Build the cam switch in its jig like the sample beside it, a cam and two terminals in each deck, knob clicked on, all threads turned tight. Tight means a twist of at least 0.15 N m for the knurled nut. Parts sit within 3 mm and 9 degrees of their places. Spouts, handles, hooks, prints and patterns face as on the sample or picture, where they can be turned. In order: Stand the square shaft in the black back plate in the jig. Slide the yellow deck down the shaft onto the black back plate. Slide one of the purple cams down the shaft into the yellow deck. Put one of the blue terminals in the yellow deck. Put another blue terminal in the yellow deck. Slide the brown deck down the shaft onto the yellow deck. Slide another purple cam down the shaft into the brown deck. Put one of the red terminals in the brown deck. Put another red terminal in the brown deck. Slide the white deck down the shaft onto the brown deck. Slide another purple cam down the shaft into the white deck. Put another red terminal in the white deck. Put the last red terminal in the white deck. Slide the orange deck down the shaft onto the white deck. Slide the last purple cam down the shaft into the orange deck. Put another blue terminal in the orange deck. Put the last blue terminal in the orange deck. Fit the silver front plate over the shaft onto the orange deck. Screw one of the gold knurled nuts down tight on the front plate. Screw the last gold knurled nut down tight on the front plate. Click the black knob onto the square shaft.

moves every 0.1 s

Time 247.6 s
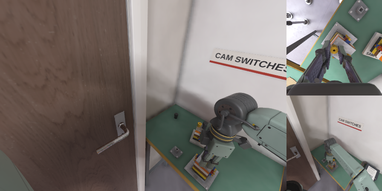C533 R557608305500600500535500594018e591550222

R500499500500553500500
R500499500500534500500e492484497
hold
hold
hold
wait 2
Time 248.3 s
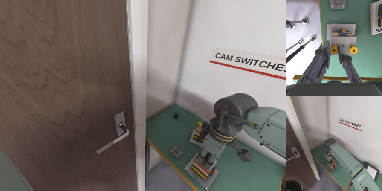C533 R557608305500600500576500565018e588544221

hold
R500498500
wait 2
R500499500
R500499500500497500510
R500499500500477500500
R500499500500456500500
R500500500501445500500
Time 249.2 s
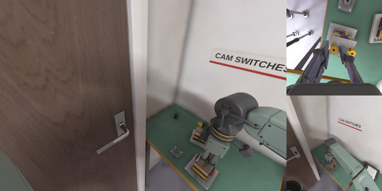C533 R557607306500600500551501586029e590548222

R500500500500443500500e513531507
R500500500500443499500
R500501500500443499500
R499500500500441500500e504511504
R499500500500441500500e501504502
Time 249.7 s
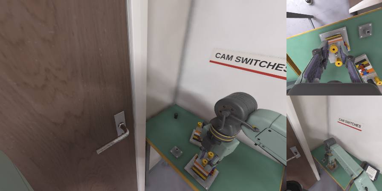C533 R557607305500600500452500588028e595561225

R500500500500443500500e500499499
R500500500500442500500e501503500
R500500500500442500500e500500500
R500500500500441500500e499497500
R500500500500442500500e500499499
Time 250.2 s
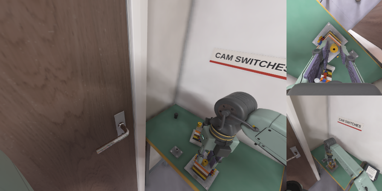C533 R557607306500600500400500502028e595560225

R500500499500442500500e500501500
R500500499500442500500e501504500
R500500500500443500500e499496498
R500500500500442500500e501502500
R500500500500443500500e500499499
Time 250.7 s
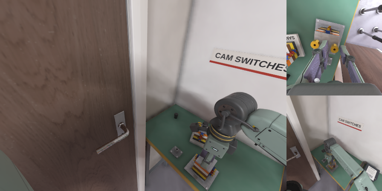C533 R557607305500600500447500415028e595561225

R500500500500442500500e501503500
R500500500500442500500e500499498
R500500500500441500500e501503501
R501500500500442500500e500500500
R500500500500443500500e499497499
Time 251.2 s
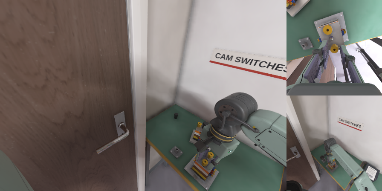C533 R557607305500600500547500412028e595562225

R500500500500442500500e500500500
R500500500500442500500e500501501
R500500501500442500500e501503502
R500499501500443500500
R500499500500449500485
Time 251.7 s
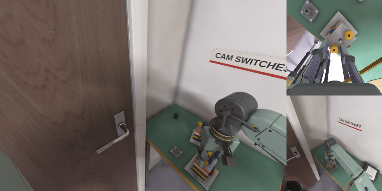C533 R557607305500600500600500496028e596564226

R500500500500488500500e501503501
R500501500500530500500
R500500499500553500500
R500500500500558500500
R500500500500559500500e489469491
